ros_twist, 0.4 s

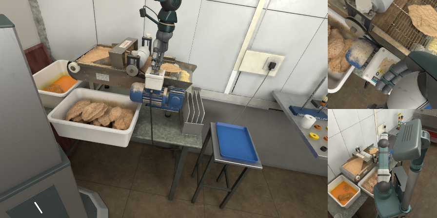R -121 -526 1166, -29 56 -77, 41 -66 -63, 28, tips 15 24 124, 20 66 125, 4 69 125. Base. Camera -606 -54 1465, 52 -61 -60, -70 -71 12

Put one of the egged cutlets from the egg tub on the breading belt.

twist: {linear: {x: 0.004, y: 0.007, z: 0.034}, angular: {x: 0.01, y: -0.01, z: 0.01}}
gripper: {position: 0.030}
thumb: {thumb_x: 0.000, thumb_y: 0.000, thumb_z: 0.000}
index: {index_x: 0.000, index_y: 0.000, index_z: 0.000}
middle: {middle_x: 0.000, middle_y: 0.000, middle_z: 0.000}
cmd_vel: {linear: {x: 0.000, y: 0.000}, angular: {z: 0.000}}
